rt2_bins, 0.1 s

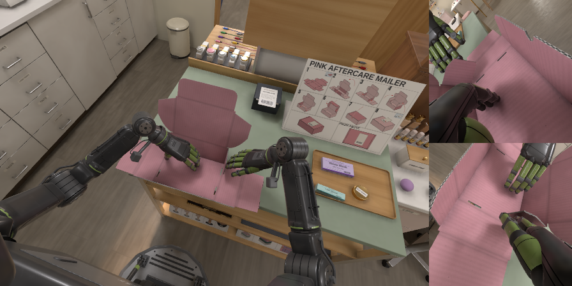R 491 -238 908, -2 -24 -97, 17 96 -24, 29, tips 56 104 75, 27 143 97, 4 152 103, -18 144 98, -40 123 85. L 473 38 865, 10 -1 -99, 1 100 -1, 96, tips 15 12 123, 21 -105 124, 4 -106 125, -13 -107 121, -28 -104 102. Base. Camera 146 -167 1580, 54 13 -83, 32 -95 5

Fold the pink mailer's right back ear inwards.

0 121 142 128 129 128 111 177 128 128 128 128 128 128 128 128 128 128 128 128 128 128 128 128 128 128 128 128 128 20 128 128 128 128 128 128 128 128 128 128 128 128 128 128 128 128 128 128
